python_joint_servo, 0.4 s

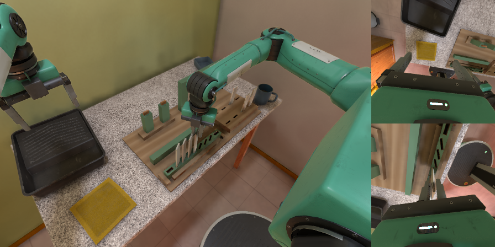R joints 88 24 -93 113 -93 87 -26, 475 -27 158, 0 0 -100, -91 -42 0, 16. L joints 105 43 -89 76 98 -103 35, 680 319 352, 0 0 -100, 0 -100 0, 110. Torso joints 599. Camera 201 340 701, 45 -50 -74, -72 -70 3
right.servo_j([1.538, 0.426, -1.620, 1.971, -1.623, 1.524, -0.461])
right.gripper.move(0.016)
left.servo_j([1.826, 0.746, -1.554, 1.333, 1.709, -1.798, 0.606])
left.gripper.move(0.110)
torso.move(0.599)

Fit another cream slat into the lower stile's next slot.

right.servo_j([1.585, 0.555, -1.572, 2.043, -1.557, 1.571, -0.457])
right.gripper.move(0.028)
left.servo_j([1.826, 0.745, -1.554, 1.334, 1.709, -1.798, 0.607])
